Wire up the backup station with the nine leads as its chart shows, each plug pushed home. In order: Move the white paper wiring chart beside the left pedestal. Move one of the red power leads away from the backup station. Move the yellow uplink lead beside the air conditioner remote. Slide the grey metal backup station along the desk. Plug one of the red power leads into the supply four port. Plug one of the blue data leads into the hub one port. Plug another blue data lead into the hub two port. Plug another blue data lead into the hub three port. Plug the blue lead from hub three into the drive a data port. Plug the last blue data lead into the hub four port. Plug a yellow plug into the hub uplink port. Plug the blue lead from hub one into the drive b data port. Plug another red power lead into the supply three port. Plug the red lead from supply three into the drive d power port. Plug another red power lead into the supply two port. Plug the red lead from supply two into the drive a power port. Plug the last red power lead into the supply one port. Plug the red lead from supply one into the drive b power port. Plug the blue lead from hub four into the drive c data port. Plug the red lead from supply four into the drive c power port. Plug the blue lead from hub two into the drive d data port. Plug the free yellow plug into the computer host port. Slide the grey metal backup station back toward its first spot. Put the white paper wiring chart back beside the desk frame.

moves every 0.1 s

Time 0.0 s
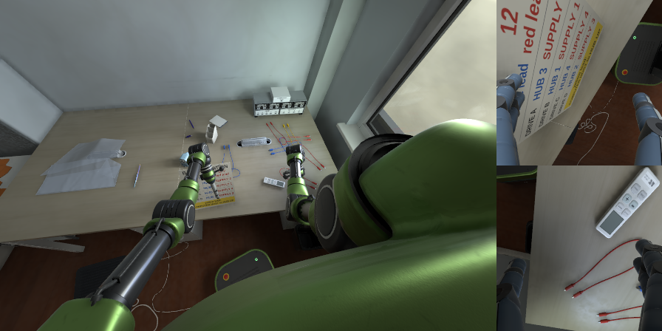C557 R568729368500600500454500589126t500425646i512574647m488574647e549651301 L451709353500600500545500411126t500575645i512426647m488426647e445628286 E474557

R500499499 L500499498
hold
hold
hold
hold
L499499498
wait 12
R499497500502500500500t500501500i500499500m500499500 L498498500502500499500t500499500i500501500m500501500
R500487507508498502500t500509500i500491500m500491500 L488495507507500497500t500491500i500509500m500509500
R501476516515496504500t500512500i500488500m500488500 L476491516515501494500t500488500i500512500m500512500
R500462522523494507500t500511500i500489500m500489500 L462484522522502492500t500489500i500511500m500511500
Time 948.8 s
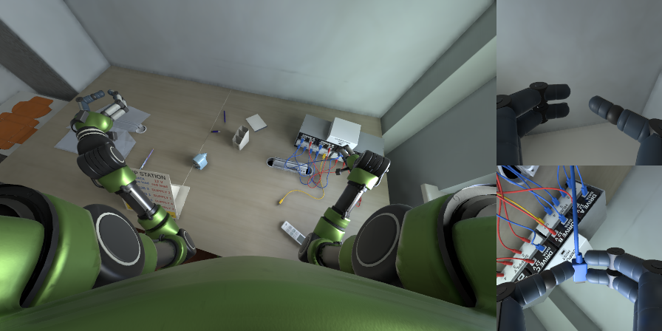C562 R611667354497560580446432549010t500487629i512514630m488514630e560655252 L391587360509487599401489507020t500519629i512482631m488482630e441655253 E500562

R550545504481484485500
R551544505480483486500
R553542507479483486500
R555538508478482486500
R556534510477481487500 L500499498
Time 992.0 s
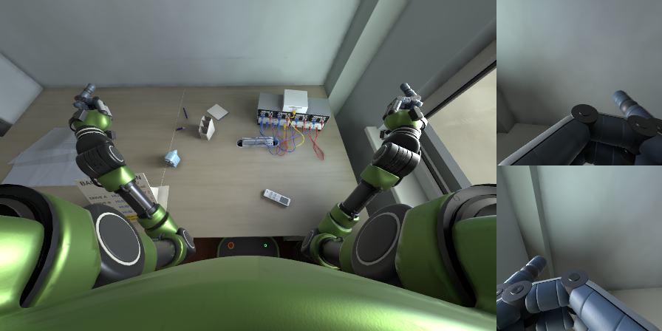C562 R608587363489486598401511490000t500451647i512452567m488452567e562655255 L391586360509487599401489507000t500550647i512549568m488548566e440655253 E500562

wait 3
Lt500525490
hold
hold
Rt500475491 Lt500526491
hold
hold
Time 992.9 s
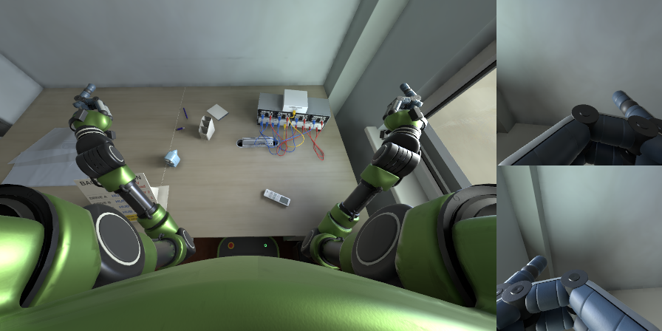C562 R608586363489486598401511490000t500452647i512452567m488452567e562655255 L391586360509487599401489507000t500550647i512549567m488548566e440655253 E500562

hold
hold
R506507511500498508500t500489492i500559586m500565588 L511503509501505494500t500506492i500440586m500441587
R513515523499496517500t500499490i500552583m500552583 L523506520502511487500t500499490i500447583m500448584
R520523536498494526500t500501491 L535511531502516480500t500498491
R524527544497494532500t500501493 L543514537501519476500t500498494
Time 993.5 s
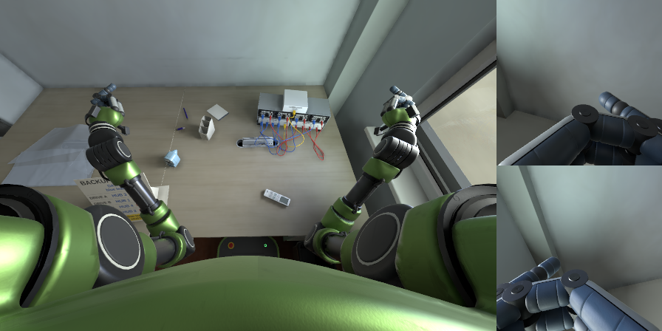C562 R613592373487485598402488485000t500471640i512452568m488452568e565654260 L400589368520483597402505521000t500530640i512550568m488548567e440655255 E500562

R526530548496494536500t500500496i500552583m500552583 L549517540500520472500t500499497m500448584
R525531549495495538500t500497498i500552583 L552519541498521469500t500502498
R523530548494496539500t500495500 L553521541496520467500t500504500
R521529547494497540500t500493500 L554522541494519466500t500506501i500447579
R518529545493498540500t500492501 L554523541492518465500
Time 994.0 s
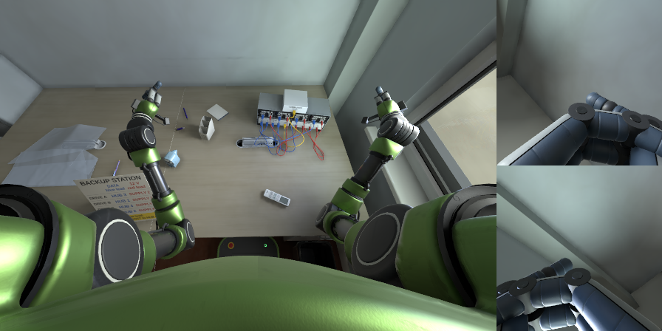C562 R624606395489485598428433482000t500484636i512452572m488452572e575649275 L424598387537471589427551546000t500516637i512549575m488547572e440654261 E500562

R515528544492499540500t500492501 L554525542490517465500t500507501m500449579
R511527542491500540500 L554526542488515466500
R508525540490501540500m500551578 L554527541486514467500
R505523537489501539500t500490502 L554527540484512468500t500509501m500449578
R504521534488502539500t500490502 L554528539482510468500t500509502
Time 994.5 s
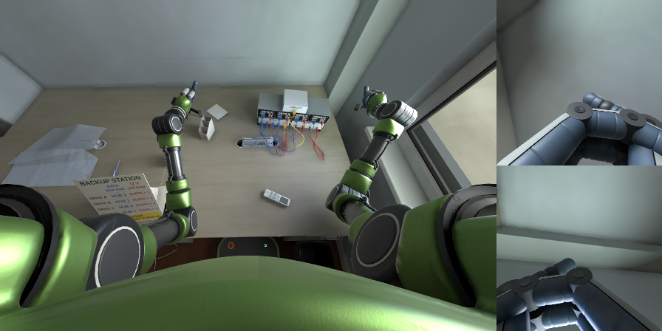C562 R628619414496495600482402494000t500487636i512452574m488452574e584640289 L448610407539468586475587544000t500513636i512549576m488547574e441651272 E500562

R501519531488502539500i500551577 L555527539480508469500t500509501
R499517528487503539500t500491501i500551577m500551577 L555527539479507469500i500448575
R497513525487503538500 L556525538478506470500t500509501i500448575
R496510522487504538500m500551577 L557524537476505471500
R496506517488504536500t500487502i500551577 L559521536475503472500t500513501
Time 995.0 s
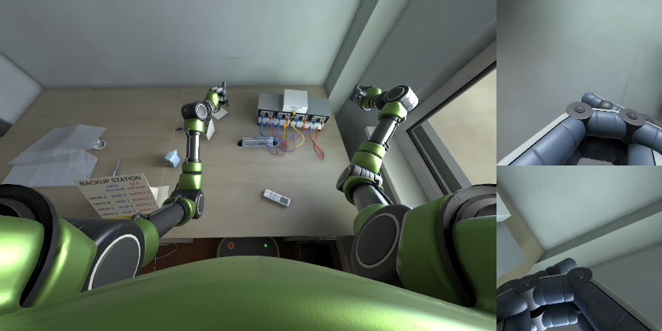C562 R628627427499514599542410513000t500488636i512452575m488452575e591629302 L474623425534480592524596513000t500511636i512549577m488547574e446645287 E500562

R496503513489504534500t500488502 L560518535474502472500t500512501i500448575m500450577
R497499509490503530500t500490502 L562514533473500473500t500510502
R498497507492503525500 L563510530472499474500
R498497503495502516500 L562503527471498475500
L559498523472497477500
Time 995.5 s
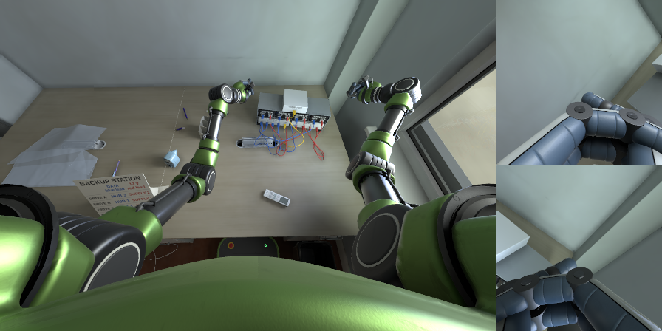C562 R627628431496526597573435520000t500488636i512452576m488452576e596619308 L502629440529506595561575476000t500512636i512549578m488547575e457632306 E500562

L552493517475497480500
Rt500488501 L543491511480497484500t500512502m500449577
Rm500551576 L526493505487499490500t500512501
Rt500489501i500551576 Lt500511501
L501498499m500449577
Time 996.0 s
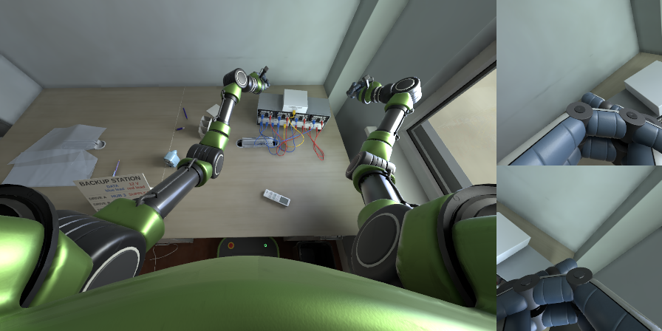C562 R626628430496526597574436521000t500489635i512452576m488452576e596619308 L516627445529523593574556463000t500511635i512550578m488548575e464620316 E500562

L498498498500500500500
Rt500488502m500551576
hold
L500499499
Ri500551576
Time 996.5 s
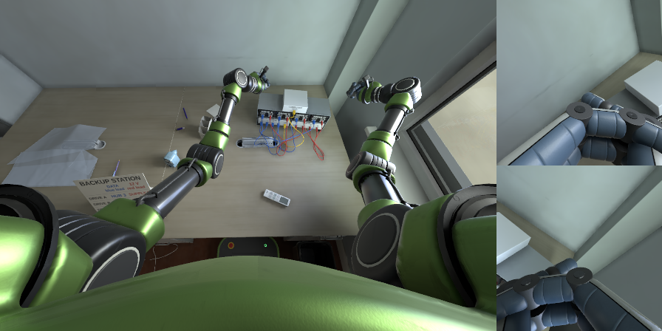C562 R627628430496526597574435521000t500489635i512452576m488451576e596619308 L516627445529523593574556463000t500511635i512550578m488548575e465620316 E500562

R498498498
R498497498
Lm500449577
R498498498 Li500448575
Rm500551576
hold
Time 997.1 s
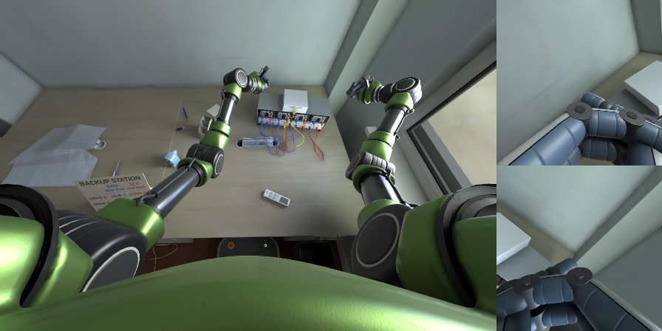C562 R626627430496526597574435521000t500489635i512451576m488451576e596619308 L516627445529523593574556463000t500511635i512550578m488548575e465619316 E500562

hold
hold
Ri500551576
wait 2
R499501499e501500502 L498502498e500501502
R499506499e501505502 L498507498e500505502
R499512499e501510502 L499512498e500511502
R499517498e501516502 L499517499e501515502
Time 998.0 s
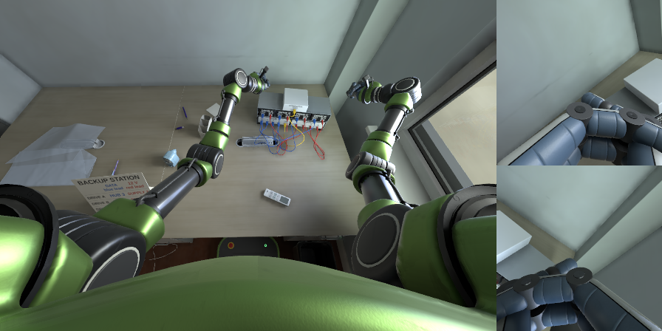C562 R626627430496526597574435521000t500489635i512451576m488451577e596618308 L516627445529523593574556463000t500511635i512550578m488548576e465619316 E500562

R498521498e500520502 L499521499e501519502
R498525498e500522502 L499526499e500522502
R498528499e500523502 L499528498e500523501
R499526499e500522502 L499527498e500523502
R499525499e501522502 L499525498e500522502
